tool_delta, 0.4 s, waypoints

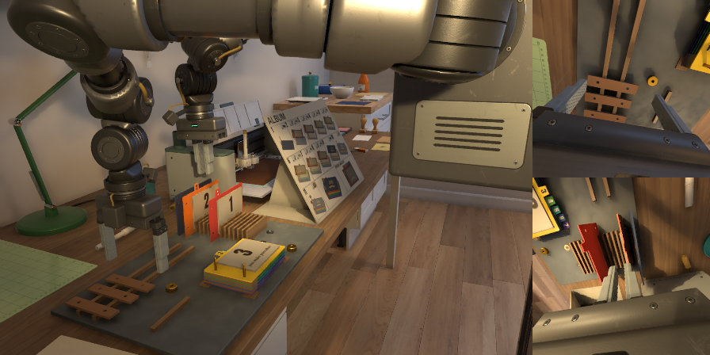R -151 266 965, 4 100 -4, -89 5 45, 13. L -243 353 682, 1 100 0, 90 -1 -43, 110. Base. Camera 422, -1 29 96, 100 2 0

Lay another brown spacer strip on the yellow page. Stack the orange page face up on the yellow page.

R499509503494498499500 L493486514501500501500 B500500500
